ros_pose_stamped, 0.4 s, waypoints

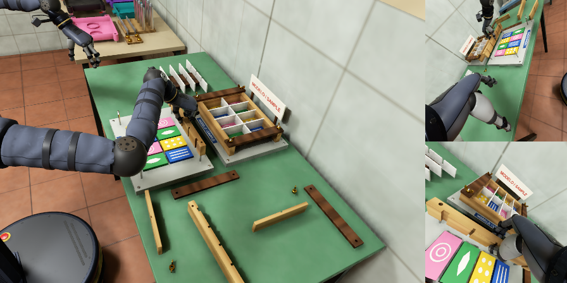R 657 -172 103, 2 1 -100, 98 -20 2, 15, tips 15 32 124, 24 61 125, 7 62 125, -10 43 56, -22 41 51. L 460 270 173, 1 0 -100, -57 82 -1, 96, tips 15 9 124, 24 -102 125, 6 -102 125, -10 -41 66, -21 -39 60. Base. Camera 181 -884 801, 48 55 -68, 80 -59 9
right_pose: {position: {x: 0.6568, y: -0.1725, z: 0.1030}, orientation: {x: 0.773, y: 0.634, z: 0.010, w: 0.003}}
right_gripper: {position: 0.0146}
right_thumb: {thumb_x: 0.0151, thumb_y: 0.0318, thumb_z: 0.1244}
right_index: {index_x: 0.0241, index_y: 0.0612, index_z: 0.1254}
right_middle: {middle_x: 0.0065, middle_y: 0.0616, middle_z: 0.1250}
right_ring: {ring_x: -0.0100, ring_y: 0.0430, ring_z: 0.0556}
right_little: {little_x: -0.0218, little_y: 0.0414, little_z: 0.0507}
left_pose: {position: {x: 0.4598, y: 0.2696, z: 0.1731}, orientation: {x: -0.301, y: 0.953, z: -0.003, w: 0.002}}
left_gripper: {position: 0.0958}
left_thumb: {thumb_x: 0.0153, thumb_y: 0.0086, thumb_z: 0.1242}
left_index: {index_x: 0.0242, index_y: -0.1022, index_z: 0.1254}
left_middle: {middle_x: 0.0065, middle_y: -0.1022, middle_z: 0.1250}
left_ring: {ring_x: -0.0099, ring_y: -0.0407, ring_z: 0.0662}
left_little: {little_x: -0.0210, little_y: -0.0386, little_z: 0.0596}
base: {forward: 0.0000, left: 0.0000, turn_left: 0.000}

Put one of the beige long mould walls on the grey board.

right_pose: {position: {x: 0.6562, y: -0.1726, z: 0.0804}, orientation: {x: 0.773, y: 0.634, z: 0.010, w: 0.003}}
right_gripper: {position: 0.0007}
right_thumb: {thumb_x: 0.0162, thumb_y: 0.0375, thumb_z: 0.1235}
right_index: {index_x: 0.0230, index_y: 0.0585, index_z: 0.1243}
right_middle: {middle_x: 0.0061, middle_y: 0.0588, middle_z: 0.1242}
right_ring: {ring_x: -0.0100, ring_y: 0.0430, ring_z: 0.0566}
right_little: {little_x: -0.0218, little_y: 0.0414, little_z: 0.0517}
left_pose: {position: {x: 0.4596, y: 0.2695, z: 0.1732}, orientation: {x: -0.301, y: 0.953, z: -0.003, w: 0.003}}
left_thumb: {thumb_x: 0.0153, thumb_y: 0.0086, thumb_z: 0.1243}
left_middle: {middle_x: 0.0065, middle_y: -0.1024, middle_z: 0.1250}
left_little: {little_x: -0.0207, little_y: -0.0387, little_z: 0.0597}
